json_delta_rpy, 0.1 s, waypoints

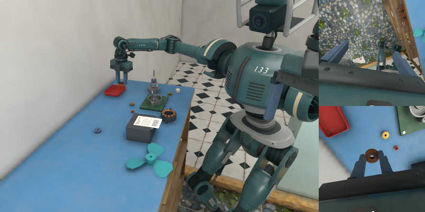R 397 -559 142, 4 -3 -100, -59 81 -5, 32. L 441 370 415, 0 0 -100, 0 -100 0, 110. Base. Camera 811 512 635, -45 -74 -49, -86 52 1

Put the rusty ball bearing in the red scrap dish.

{"right": {"position": {"x": -7.1, "y": -89.2, "z": -50.0}, "rotation": {"roll": 0.0, "pitch": 0.2, "yaw": 0.8}, "grip": 0.26}, "left": {"position": {"x": 0.7, "y": -0.1, "z": 0.8}, "rotation": {"roll": 0.0, "pitch": 0.3, "yaw": 0.0}}}
